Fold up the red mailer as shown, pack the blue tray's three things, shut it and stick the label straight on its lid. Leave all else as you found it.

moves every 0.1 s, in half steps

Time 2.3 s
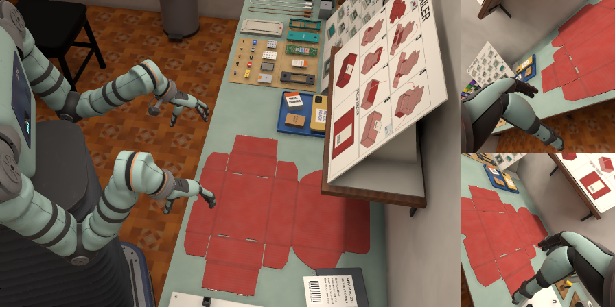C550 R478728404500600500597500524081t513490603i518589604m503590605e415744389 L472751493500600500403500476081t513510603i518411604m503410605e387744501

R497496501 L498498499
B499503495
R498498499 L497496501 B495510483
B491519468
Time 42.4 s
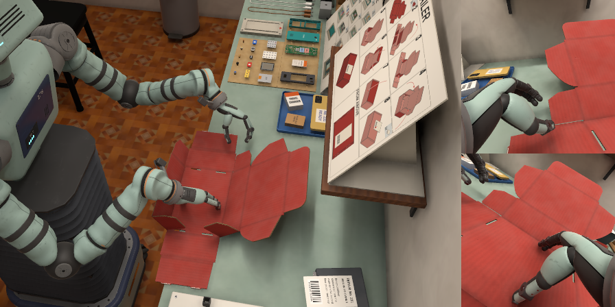C550 R480780441510595529599495484081t513489603i518590604m504591605e398771393 L509771491506576435400501492040t513487605i517435605m504434606e420770541

L539530482
Rm496497502 L514510491
L501500498
hold
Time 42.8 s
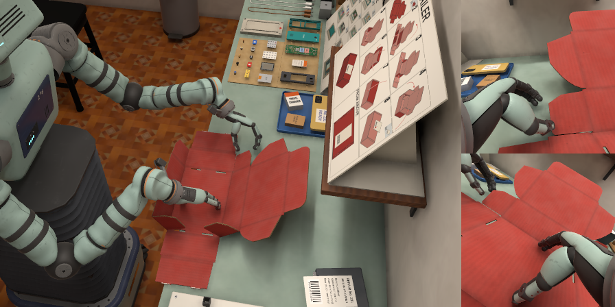C550 R481780441510595529599494484081t513489603i518590604m504590605e398771393 L514775489507575435401500489040t513487605i517435605m504434606e422769538

Rt500501500
hold
Rt501502500 L503498499
Rm496497501 L504498497
Rt501503500
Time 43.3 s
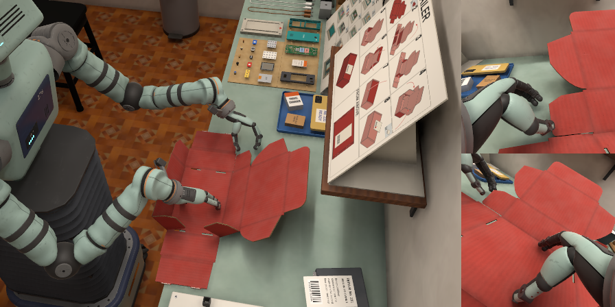C550 R480780441510595529599495484081t513490603i518590604m504590605e398770393 L514775489507575435401500489040t513487605i517435605m504434606e423769538

Rt500503501m495497501
Rt500504501
Rt500505501
Rt500506501
L502502492
Rt500504501m496496502 L503512472500498500500
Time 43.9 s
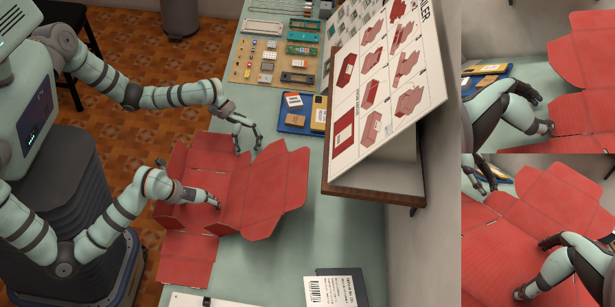C550 R480780441510595529599495484081t514492603i518590604m503591605e398770393 L515776487508575435401500488040t513487605i517435605m504434606e423769538

Rt499503500 L500514457
Rt499502500 L482500457
L463484467
Rm496496501 L447470489e471518492
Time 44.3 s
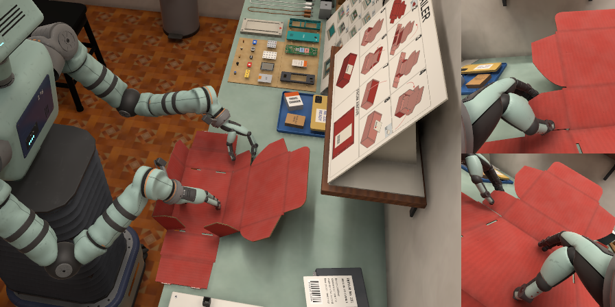C550 R481780441510595529599495484081t514493603i518590604m503590605e398770393 L509775480508575435401500488040t513487605i517434605m504434606e421771533

L441464501497504501500
L442470504493510501500
L449484499489516499500
L462494487484524501500
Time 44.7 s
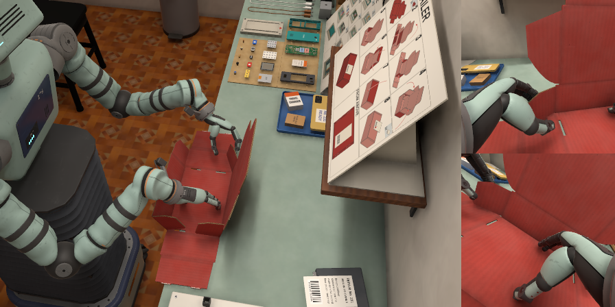C550 R481780441510595529599495484081t514493603i518590604m503590605e398770393 L497770480503571430400500496041t513487605i517433605m504434606e413775535

L473502477481528502500i501503500
L480506469479528501500
L483508460479524502500
L486510443481514502500e499504484
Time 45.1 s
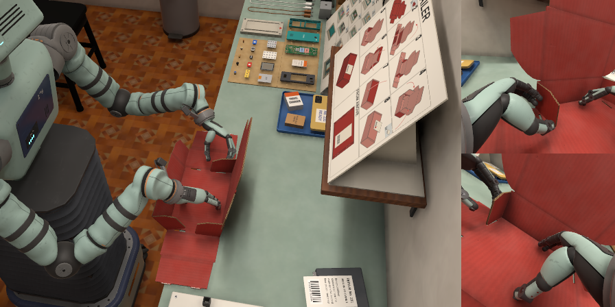C550 R481780441510595529599495484081t514493603i518590604m503590605e398770393 L492771472488559420401500515040t513487605i518435605m504434606e412775537

Rt498502500 L490508436487504503500i500502500e503502486
L495504461495500502500
Rm496495502 L502498501
L511492548504500500500i500499500
